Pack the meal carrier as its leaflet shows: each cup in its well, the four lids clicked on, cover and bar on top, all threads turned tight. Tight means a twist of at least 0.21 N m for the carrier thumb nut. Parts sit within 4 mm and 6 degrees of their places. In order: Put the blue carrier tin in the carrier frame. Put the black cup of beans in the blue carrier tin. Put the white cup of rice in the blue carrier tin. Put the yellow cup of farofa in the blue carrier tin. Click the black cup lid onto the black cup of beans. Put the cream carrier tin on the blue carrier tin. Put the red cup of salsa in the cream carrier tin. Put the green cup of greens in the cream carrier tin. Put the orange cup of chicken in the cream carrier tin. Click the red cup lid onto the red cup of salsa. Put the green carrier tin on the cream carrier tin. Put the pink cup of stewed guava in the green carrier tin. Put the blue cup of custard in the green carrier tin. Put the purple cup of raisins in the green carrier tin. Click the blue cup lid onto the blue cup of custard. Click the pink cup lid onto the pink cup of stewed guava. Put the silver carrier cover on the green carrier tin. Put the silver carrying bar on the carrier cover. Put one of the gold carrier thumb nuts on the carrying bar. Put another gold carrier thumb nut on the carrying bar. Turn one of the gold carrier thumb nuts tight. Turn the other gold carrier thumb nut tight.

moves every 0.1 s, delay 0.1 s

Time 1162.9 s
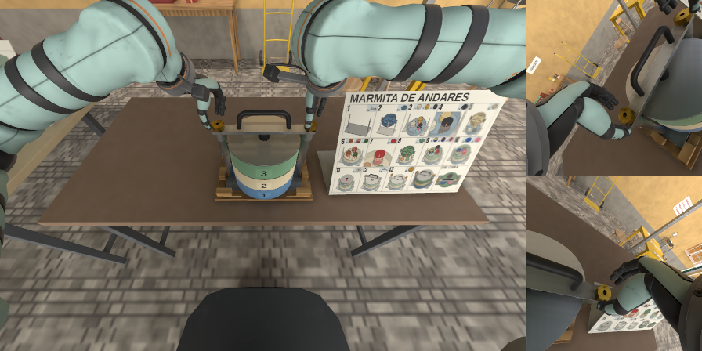C555 R527567337500600500544500590043t513512604i518567605m503567605e588525294 L469568337500600500466500406043t513489604i517433605m503433605e395547290 E500543

R535469494500488501500e535507481 L467468495500503500500
R542474493500487500500 L460473495500503500500
R545479493500487500500 L456478496500502500500
R547483493500486500500 L454483495499503500500e478499475
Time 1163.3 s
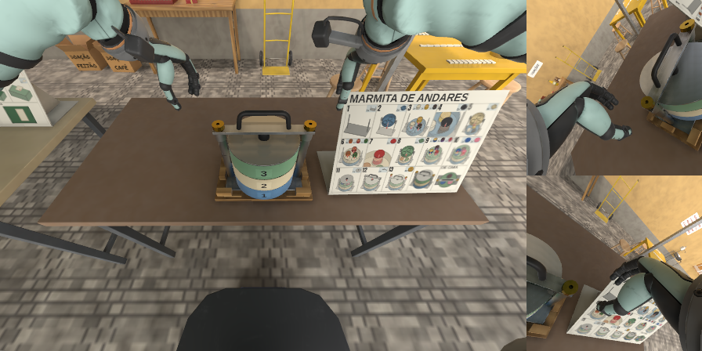C555 R540554336499600500528500596044t513511604i518568605m503568605e602526285 L456554336500600500462500407044t513489604i517433605m503433605e387541283 E500543

R546487494500485499500 L454487494499503500500e480501475
R541495494500486499500 L457495495500502501500e481504475
R534504494500488500500 L463504496500502501500
R521509497500492500500 L477509497500502501500
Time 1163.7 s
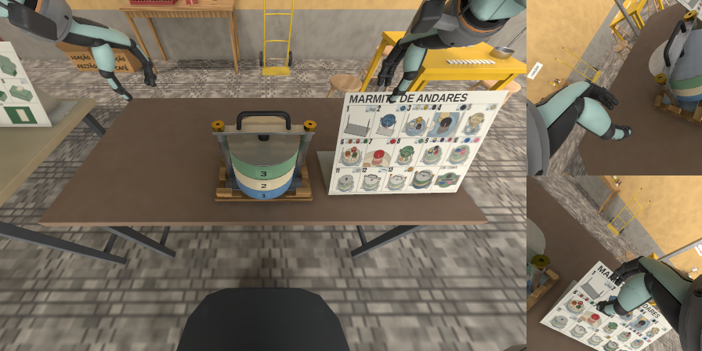C555 R560549333500600501506499600044t513511604i518568605m503568605e617531270 L436550334501600500458500409044t513489604i517433605m503433605e377541271 E500543

R509509499500495500500 L491509498
R503506499 L497506499
L499502499499500500500
L500499499
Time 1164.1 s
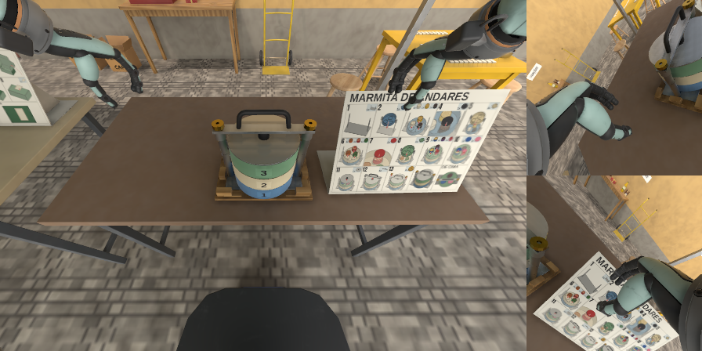C555 R566553333499600501497499600044t513511604i518568605m503568605e622534264 L430553334500600500457500410044t513489604i517433605m503433605e373542266 E500543

hold
hold
hold
hold
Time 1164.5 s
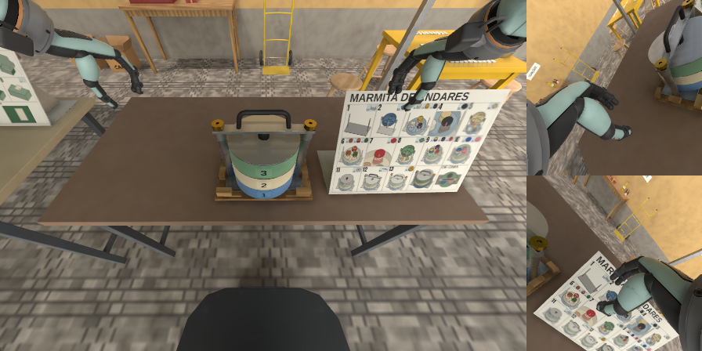C555 R566553333499600501497499600044t513511604i518568605m503568605e622534264 L430553334500600499457499410044t513489604i517433605m503433605e373542266 E500543

hold
hold
hold
hold
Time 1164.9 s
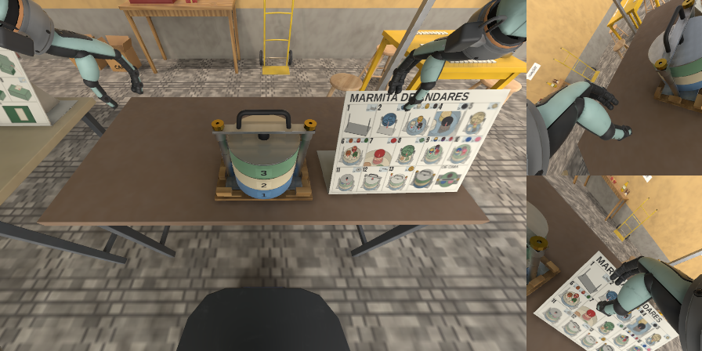C555 R566553333499600501497499600044t513511604i518568605m503568605e622534264 L430553334500600499457499410044t513489604i517433605m503433605e373542266 E500543

hold
hold
hold
hold
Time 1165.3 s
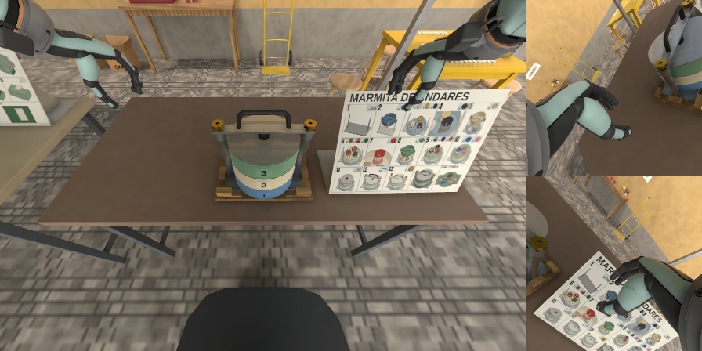C555 R566553333499600501497499600044t513511604i518568605m503568605e622534264 L430553334500600499457499410044t513489604i517433605m503433605e373542266 E500543

done
